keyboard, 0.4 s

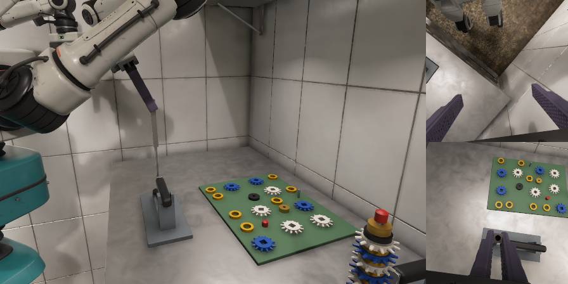R -173 118 749, 40 91 14, 33 0 -94, 13. L -473 72 937, 0 100 0, -92 0 39, 128. Base. Camera 1272, 0 29 96, 100 1 0

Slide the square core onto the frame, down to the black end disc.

R> d1 f68 s1 x5
